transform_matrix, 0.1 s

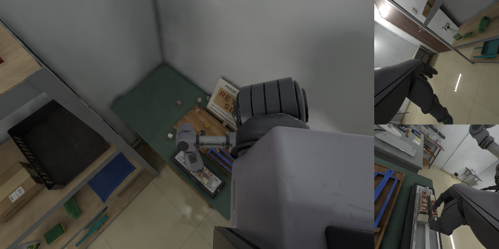R 136 -222 886, -4 5 -100, -46 89 6, 13, tips 15 27 124, 22 65 126, 5 43 75, -11 40 66, -27 38 59. L 276 281 932, -1 34 -94, -92 -37 -12, 96, tips 15 12 123, 26 -105 124, 5 -106 125, -16 -106 122, -40 -102 103. Base. Head -83 66. Camera 167 -59 1751, 5 -40 -91, -99 -12 0
right matrix: -0.888 -0.458 -0.038 0.136 -0.460 0.887 0.050 -0.222 0.011 0.062 -0.998 0.886; gripper: 0.013; thumb: 0.015 0.027 0.124; index: 0.022 0.065 0.126; middle: 0.005 0.043 0.075; ring: -0.011 0.040 0.066; little: -0.027 0.038 0.059
left matrix: 0.389 -0.921 -0.008 0.276 -0.866 -0.369 0.339 0.281 -0.315 -0.125 -0.941 0.932; gripper: 0.096; thumb: 0.015 0.012 0.123; index: 0.026 -0.105 0.124; middle: 0.005 -0.106 0.125; ring: -0.016 -0.106 0.122; little: -0.040 -0.102 0.103
base: 0.000 0.000 0.000
head: -1.452 1.151

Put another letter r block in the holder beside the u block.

right matrix: -0.887 -0.460 -0.036 0.136 -0.461 0.886 0.050 -0.223 0.009 0.061 -0.998 0.881; thumb: 0.015 0.026 0.124; middle: 0.005 0.043 0.074; ring: -0.011 0.040 0.067
left matrix: 0.389 -0.921 -0.008 0.276 -0.866 -0.368 0.338 0.281 -0.315 -0.125 -0.941 0.932
